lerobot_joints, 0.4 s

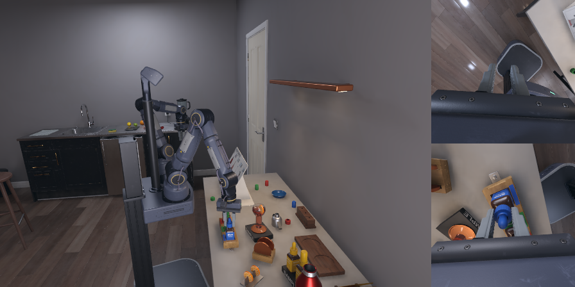R joints 5 21 -56 120 13 31 56, 245 -470 110, 0 0 -100, -83 55 0, 28. L joints 33 -17 1 111 -17 75 0, 240 410 328, 1 0 -100, 50 -87 1, 25. Torso joints 576. Base. Camera -182 -1501 808, 33 91 -26, 94 -35 -4
{"right_j1.pos": 5.4, "right_j2.pos": 21.1, "right_j3.pos": -56.3, "right_j4.pos": 119.7, "right_j5.pos": 13.2, "right_j6.pos": 31.4, "right_j7.pos": 56.1, "right_grip.pos": 25, "left_j1.pos": 33.3, "left_j2.pos": -17.3, "left_j3.pos": 0.7, "left_j4.pos": 111.2, "left_j5.pos": -16.8, "left_j6.pos": 75.4, "left_j7.pos": -0.1, "left_grip.pos": 23, "t1.pos": 575.9, "forward.pos": 0.0, "left.pos": 0.0, "turn_left.pos": 0.0}

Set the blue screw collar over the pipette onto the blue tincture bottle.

{"right_j1.pos": -2.8, "right_j2.pos": 28.2, "right_j3.pos": -68.9, "right_j4.pos": 119.8, "right_j5.pos": 29.6, "right_j6.pos": 34.2, "right_j7.pos": 90.9, "right_grip.pos": 0, "left_j1.pos": 33.3, "left_j2.pos": -17.4, "left_j3.pos": 0.8, "left_j4.pos": 111.0, "left_j5.pos": -16.8, "left_j6.pos": 75.6, "left_j7.pos": -0.1, "left_grip.pos": 23, "t1.pos": 575.0, "forward.pos": -0.1, "left.pos": 0.1, "turn_left.pos": 0.0}
